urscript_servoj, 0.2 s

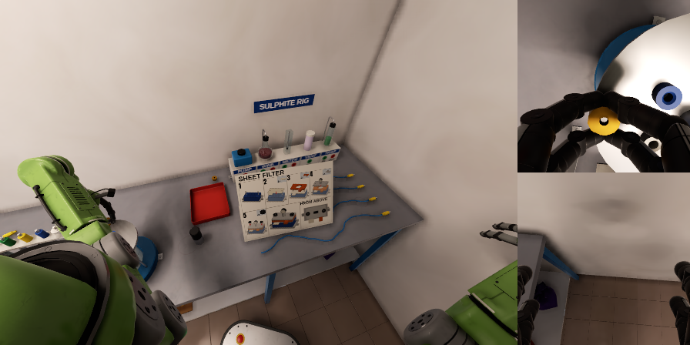R joints 49 -2 70 70 130 129 -132, 425 -610 1120, 33 -47 -82, -82 -57 0, 126, tips 18 -74 147, 18 74 147, -18 74 147, -18 -74 147. L joints 61 7 79 25 122 146 97, 323 623 1009, 0 0 -100, -81 -59 0, 0, tips 19 6 145, 18 -7 145, -18 -5 144, -18 7 145. Torso joints 737. Base. Camera 113 19 1587, 69 15 -70, 21 -98 0
servoj([0.8507, -0.0369, 1.2141, 1.2304, 2.2638, 2.2590, -2.3073]) # right
rq_move(0) # right
set_thumb([0.018, -0.074, 0.147]) # right
set_index([0.018, 0.074, 0.147]) # right
set_middle([-0.018, 0.074, 0.147]) # right
set_ring([-0.018, -0.074, 0.147]) # right
servoj([1.0569, 0.1308, 1.3868, 0.4295, 2.1297, 2.5397, 1.6999]) # left
rq_move(255) # left
set_thumb([0.019, 0.006, 0.145]) # left
set_index([0.018, -0.007, 0.145]) # left
set_middle([-0.018, -0.005, 0.144]) # left
set_ring([-0.018, 0.007, 0.145]) # left
set_torso([0.737])
set_base([0.000, 0.000, 0.0000])

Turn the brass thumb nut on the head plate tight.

servoj([0.8516, -0.0375, 1.2145, 1.2308, 2.2646, 2.2592, -2.3078]) # right
servoj([1.0561, 0.1266, 1.4551, 0.3285, 2.1824, 2.4676, 1.2338]) # left
set_thumb([0.018, 0.005, 0.144]) # left
set_index([0.018, 0.001, 0.142]) # left
set_middle([-0.018, 0.000, 0.142]) # left
set_ring([-0.018, 0.001, 0.143]) # left
set_base([0.000, 0.000, 0.0003])
